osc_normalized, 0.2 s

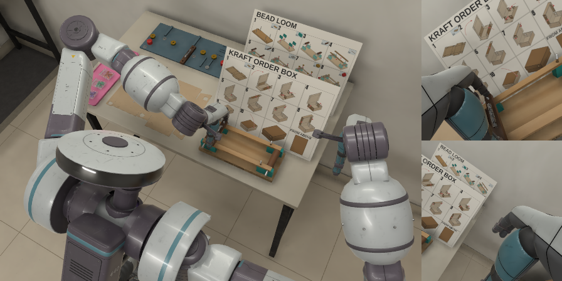R 546 -478 1127, 0 1 -100, 100 0 0, 119, tips 21 -14 152, 30 130 154, 6 130 155. L 579 -55 893, 4 -1 -100, -100 1 -4, 75, tips 21 7 154, 21 -120 155, 8 -56 79. Base. Camera -93 -442 2068, 45 28 -85, 47 -88 -5

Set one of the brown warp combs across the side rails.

[0.000, 0.000, 0.000, 0.000, 0.000, 0.000, -1.00, 0.000, 0.000, 0.000, 0.000, 0.000, 0.000, 0.000, 0.000, 0.000, 0.001, 0.000, -0.007, 0.000, 0.000, 0.000, 0.01, 0.000, 0.000, 0.000, 0.000, 0.000, 0.000, 0.000, 0.000, 0.000, 0.000, 0.000, 0.000]
